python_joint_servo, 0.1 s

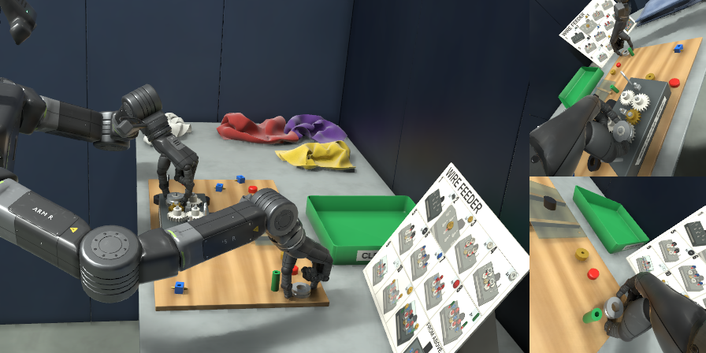R joints 83 38 -64 66 73 -62 -3, 689 -244 27, 0 0 -100, 89 45 0, 32, tips 15 14 125, 15 79 126, 6 44 75, -10 40 66, -21 39 60. L joints 71 34 -50 124 55 -93 38, 460 73 87, 0 0 -100, -84 54 0, 21, tips 15 -22 124, 16 -69 126, 7 -45 62, -10 -43 56, -22 -42 50. Torso joints 181. Base. Camera 340 -1445 762, 19 91 -38, 98 -18 8
right.servo_j([1.446, 0.661, -1.109, 1.160, 1.279, -1.080, -0.055])
right.gripper.move(0.032)
right.move_thumb(0.015, 0.014, 0.125)
right.move_index(0.015, 0.079, 0.126)
right.move_middle(0.006, 0.044, 0.075)
right.move_ring(-0.010, 0.040, 0.066)
right.move_little(-0.021, 0.039, 0.060)
left.servo_j([1.235, 0.598, -0.869, 2.165, 0.967, -1.626, 0.664])
left.gripper.move(0.021)
left.move_thumb(0.015, -0.022, 0.124)
left.move_index(0.016, -0.069, 0.126)
left.move_middle(0.007, -0.045, 0.062)
left.move_ring(-0.010, -0.043, 0.056)
left.move_little(-0.022, -0.042, 0.050)
torso.move(0.181)
base.move(0.000, 0.000, 0.000)

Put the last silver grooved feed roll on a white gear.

right.gripper.move(0.024)
right.move_thumb(0.015, 0.020, 0.125)
right.move_index(0.015, 0.073, 0.126)
right.move_middle(0.006, 0.044, 0.074)
left.gripper.move(0.006)
left.move_thumb(0.015, -0.026, 0.123)
left.move_index(0.016, -0.064, 0.125)
left.move_middle(0.007, -0.045, 0.063)
left.move_little(-0.022, -0.041, 0.051)
